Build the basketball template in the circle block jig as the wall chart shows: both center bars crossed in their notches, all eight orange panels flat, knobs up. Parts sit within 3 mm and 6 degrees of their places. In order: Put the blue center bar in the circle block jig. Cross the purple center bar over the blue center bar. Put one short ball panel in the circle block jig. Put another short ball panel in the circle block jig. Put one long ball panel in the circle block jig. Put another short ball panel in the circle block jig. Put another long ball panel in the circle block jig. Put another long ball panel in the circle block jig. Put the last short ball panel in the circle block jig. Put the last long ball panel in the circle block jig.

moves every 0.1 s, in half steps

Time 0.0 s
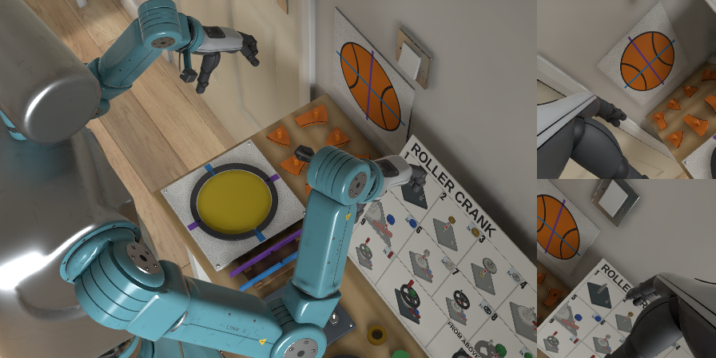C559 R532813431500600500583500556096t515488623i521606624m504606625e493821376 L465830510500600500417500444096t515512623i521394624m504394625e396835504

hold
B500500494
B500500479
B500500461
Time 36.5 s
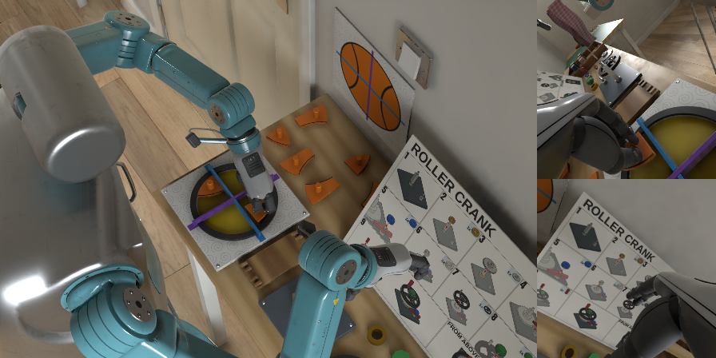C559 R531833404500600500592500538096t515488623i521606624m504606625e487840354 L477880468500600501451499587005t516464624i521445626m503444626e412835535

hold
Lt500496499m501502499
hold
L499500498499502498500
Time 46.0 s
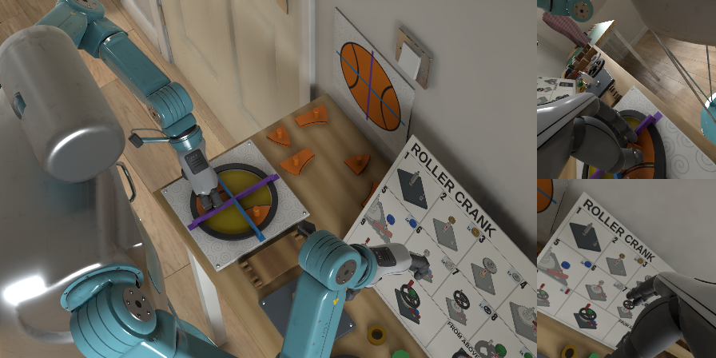C559 R531833404500600500592500538096t515488623i521606624m504606625e487840354 L451882472505600504448499585011t516466625i521440625m504441626e389829545

L503480501t500503500i500497500m500496500
L509474503500498500500i500499500m500497499
L530478509500492500500t500501499
L550488515498484501500t500500499
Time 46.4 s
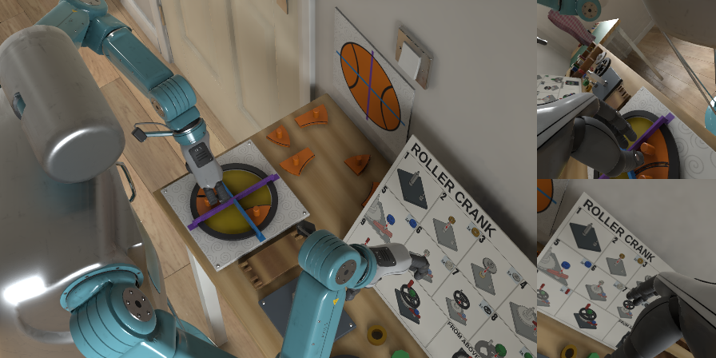C559 R531833404500600500592500538096t515488623i521606624m504606625e487840354 L455877474505600504445499583016t516469625i521439625m504438625e391828545

L576494522498478501500
L595498529498472501500
L611500535498466501500m500501500
L623500539498464501500
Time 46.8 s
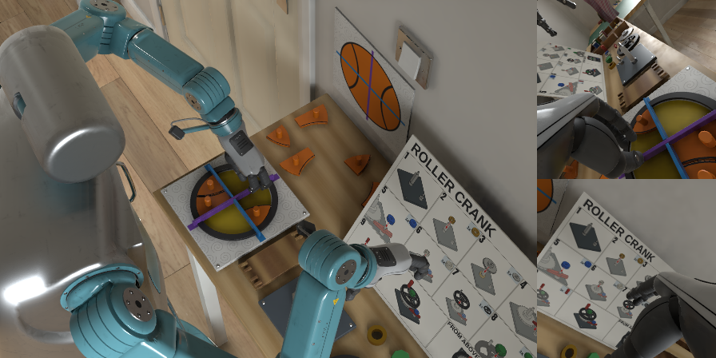C559 R531833404500600500592500538096t515488623i521606624m504606625e487840354 L476877480502600504428499570015t516469624i521439625m504438625e401831542

L632498541498462501500
L634500541498460501500
L633500542497460499500
L629500540497462499500
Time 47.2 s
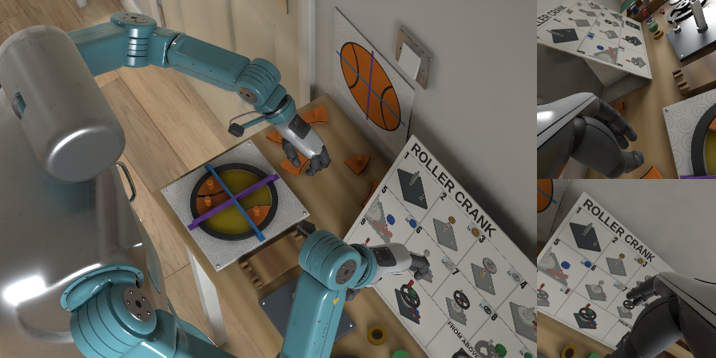C559 R531833404500600500592500538096t515488623i521606624m504606625e487840354 L504877488500600501412499547015t516469624i521439625m504439625e417833534

L619498537499464498500t500499500
L605500532499468498500
L585502528499474498500
L566504521501480497500
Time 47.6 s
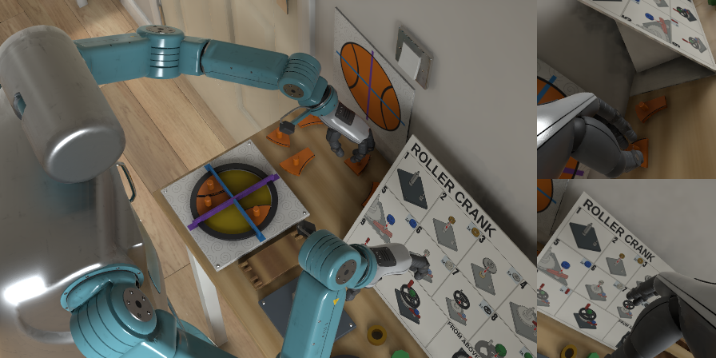C559 R531833404500600500592500538096t515488623i521606624m504606625e487840354 L524877494499600499404499527014t516468624i521439625m504439625e432831525

L539510513501488497500
L518514505502494499500
L507514503
L503510501
